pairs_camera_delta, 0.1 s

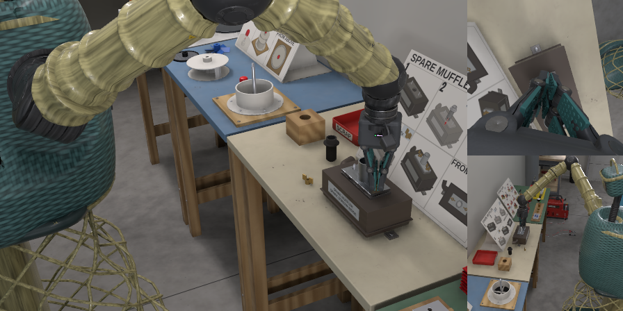R 303 47 1257, 8 86 51, -96 -8 28, 3. Base. Camera 812, -7 -86 -50

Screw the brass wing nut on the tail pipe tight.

position x=-1 y=+0 z=+1 rotation rx=+2.1 ry=+24.1 rz=+14.2 grip=-3 | base forward=+0 left=+0 turn_left=+0.0
